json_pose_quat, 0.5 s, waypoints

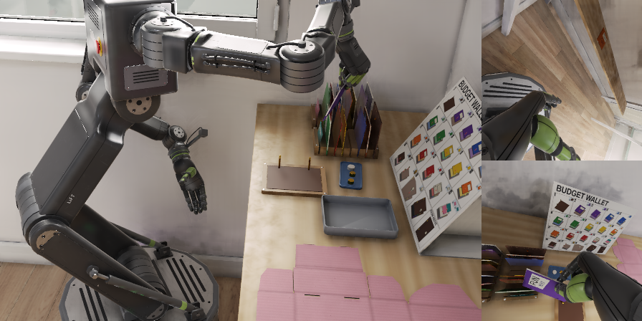R 515 -252 1016, -6 35 -93, 54 -78 -33, 0, tips 15 41 125, 16 54 125, 6 45 63, -10 43 56, -22 41 51. L 176 -23 607, -40 -91 -8, -52 16 84, 96, tips 15 12 123, 21 -106 124, 4 -106 125, -13 -107 122, -28 -104 102. Base. Camera -338 -1427 1616, 37 78 -51, 91 -41 3
{"right": {"position": [0.515, -0.252, 1.016], "rotation": [0.180, -0.943, -0.281, -0.023], "gripper": 0.000, "thumb": [0.015, 0.041, 0.125], "index": [0.016, 0.054, 0.125], "middle": [0.006, 0.045, 0.063], "ring": [-0.010, 0.043, 0.056], "little": [-0.022, 0.041, 0.051]}, "left": {"position": [0.176, -0.023, 0.607], "rotation": [0.677, 0.648, -0.345, 0.054], "gripper": 0.096, "thumb": [0.015, 0.012, 0.123], "index": [0.021, -0.106, 0.124], "middle": [0.004, -0.106, 0.125], "ring": [-0.013, -0.107, 0.122], "little": [-0.028, -0.104, 0.102]}, "base": [0.000, 0.000, 0.000]}

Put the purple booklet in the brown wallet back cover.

{"right": {"position": [0.429, -0.306, 1.002], "rotation": [0.349, -0.935, -0.052, -0.019], "thumb": [0.016, 0.054, 0.120], "index": [0.018, 0.042, 0.121], "ring": [-0.011, 0.042, 0.056], "little": [-0.021, 0.040, 0.052]}}
